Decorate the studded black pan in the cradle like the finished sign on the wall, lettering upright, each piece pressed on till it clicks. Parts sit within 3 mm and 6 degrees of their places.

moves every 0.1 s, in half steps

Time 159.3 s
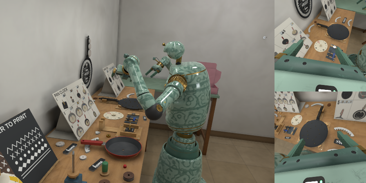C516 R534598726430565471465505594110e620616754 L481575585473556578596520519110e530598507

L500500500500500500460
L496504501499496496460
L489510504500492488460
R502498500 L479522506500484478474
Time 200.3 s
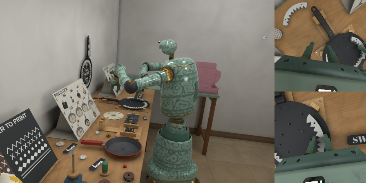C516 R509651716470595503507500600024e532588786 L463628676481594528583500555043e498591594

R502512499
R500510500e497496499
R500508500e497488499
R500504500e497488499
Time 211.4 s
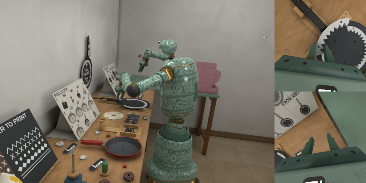C516 R518608815470594515545500590044e601569832 L477642680484592535591501540025e502596591

L548542517
L522534507
L507522502500502500500
hold
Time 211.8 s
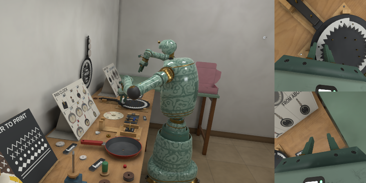C516 R518608815470594515544500590044e601569832 L481649682485592535592500539025e503600591

hold
L500500500
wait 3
L502504499
L502510499
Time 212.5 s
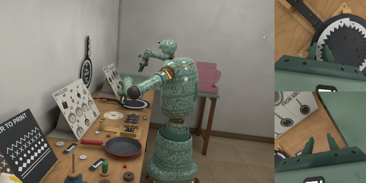C516 R518608815470594515545500590044e601569832 L481649682485592535592500539025e503601592

L502512499
L500512500
L500510500
L502508499
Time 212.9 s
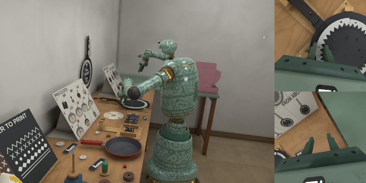C516 R518608815470594515545500590044e601569832 L481652682485592535592500539025e504602592

L502506499
hold
L500500500
hold
hold
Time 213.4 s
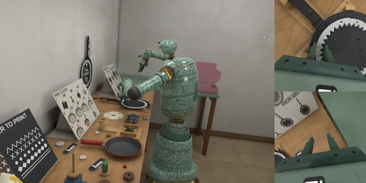C516 R518608815470594515545500590044e601569832 L481653682485592535592500539025e504602592

L500498500500500500510
L500500500500500500505
L500498500
L502494499
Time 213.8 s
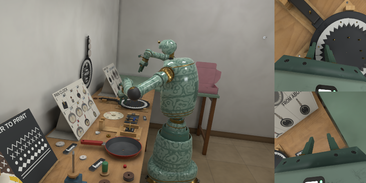C516 R518608815470594515545500590044e601569832 L481653682485592535592500539030e504602592

L502490499
L500490500
L500490500
hold
